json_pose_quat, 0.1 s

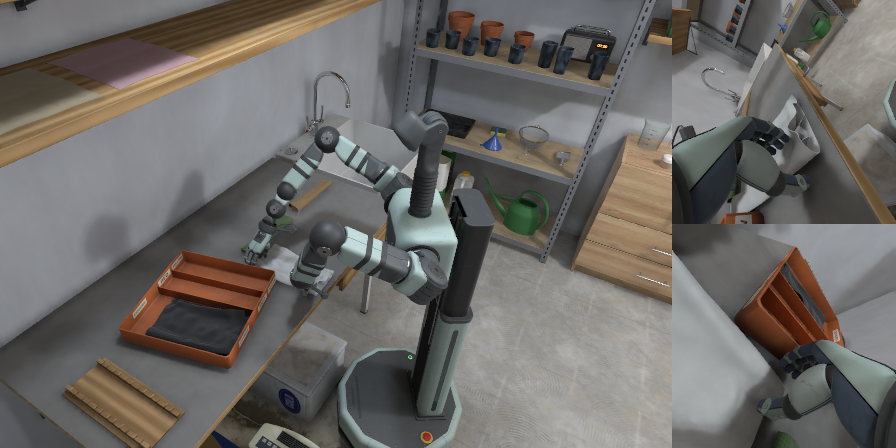R 555 -153 888, 9 -8 -99, 59 80 -1, 50, tips 12 8 105, 18 71 105, 3 71 105, -11 71 102. L 383 -35 872, 13 -16 -98, 33 94 -11, 50, tips 12 -8 104, 18 -70 105, 3 -71 105, -11 -71 102. Base. Camera 378 1085 2039, -6 -78 -62, -100 5 3
{"right": {"position": [0.555, -0.153, 0.888], "rotation": [0.056, 0.312, 0.948, -0.026], "gripper": 0.050, "thumb": [0.012, 0.008, 0.105], "index": [0.018, 0.071, 0.105], "middle": [0.003, 0.071, 0.105], "ring": [-0.011, 0.071, 0.102]}, "left": {"position": [0.383, -0.035, 0.872], "rotation": [0.079, 0.164, 0.981, -0.069], "gripper": 0.050, "thumb": [0.012, -0.008, 0.104], "index": [0.018, -0.070, 0.105], "middle": [0.003, -0.071, 0.105], "ring": [-0.011, -0.071, 0.102]}, "base": [0.000, 0.000, 0.000]}

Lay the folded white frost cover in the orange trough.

{"right": {"position": [0.556, -0.153, 0.882], "thumb": [0.012, 0.009, 0.105], "index": [0.018, 0.070, 0.105], "middle": [0.003, 0.072, 0.105]}, "left": {"position": [0.383, -0.035, 0.871], "thumb": [0.013, -0.008, 0.104], "index": [0.018, -0.071, 0.105], "middle": [0.003, -0.070, 0.106], "ring": [-0.011, -0.070, 0.102]}}
